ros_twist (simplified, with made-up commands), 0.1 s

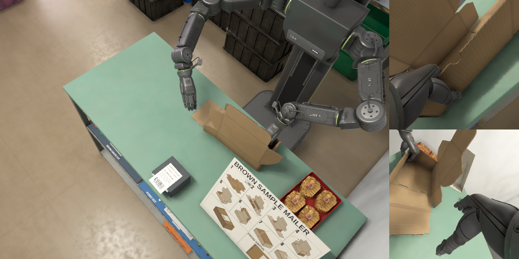R 621 -216 924, 9 14 -99, 51 84 17, 81, tips 12 -11 103, 18 88 105, 3 90 105, -11 90 102, -24 88 86. L 480 123 815, -5 0 -100, -99 13 5, 0, tips 13 -34 104, 17 -43 105, 4 -42 104, -11 -39 102, -23 -40 91. Base. Camera 1211 306 2084, -37 -31 -88, -69 72 4

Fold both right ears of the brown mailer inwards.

right_twist: {linear: {x: 0.000, y: 0.000, z: 0.000}, angular: {x: 0.00, y: 0.00, z: 0.00}}
right_gripper: {position: 0.081}
right_thumb: {thumb_x: 0.000, thumb_y: 0.000, thumb_z: 0.000}
right_index: {index_x: 0.000, index_y: 0.000, index_z: 0.000}
right_middle: {middle_x: 0.000, middle_y: 0.000, middle_z: 0.000}
right_ring: {ring_x: 0.000, ring_y: 0.000, ring_z: 0.000}
right_little: {little_x: 0.000, little_y: 0.000, little_z: 0.000}
left_twist: {linear: {x: -0.021, y: 0.009, z: -0.001}, angular: {x: -0.01, y: 0.04, z: -0.11}}
left_gripper: {position: 0.000}
left_thumb: {thumb_x: 0.000, thumb_y: 0.000, thumb_z: 0.000}
left_index: {index_x: 0.000, index_y: 0.000, index_z: 0.000}
left_middle: {middle_x: 0.000, middle_y: 0.000, middle_z: 0.000}
left_ring: {ring_x: 0.000, ring_y: 0.000, ring_z: 0.000}
left_little: {little_x: 0.000, little_y: 0.000, little_z: 0.000}
cmd_vel: {linear: {x: 0.033, y: -0.058}, angular: {z: 0.11}}
